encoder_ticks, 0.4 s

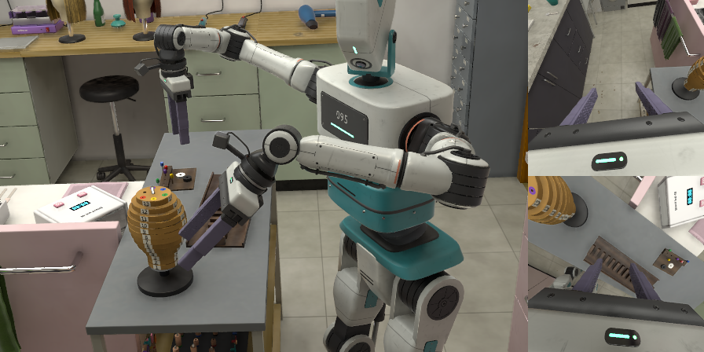R joints 120 61 -97 98 107 -107 43, 434 -338 285, 1 0 -100, -8 -100 0, 65. L joints 117 56 -101 95 -89 58 21, 632 252 325, 66 -25 -71, -36 -93 -1, 91. Torso joints 403. Base. Camera 946 1288 994, -37 -81 -45, -90 44 -6
3413,2737,946,3159,3268,832,2539,65,3377,2682,904,3127,1031,2711,2290,91,403,0,0,2048

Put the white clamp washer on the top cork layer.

3367,2887,930,3185,3188,851,2519,39,3377,2682,904,3127,1030,2711,2291,91,403,0,0,2048
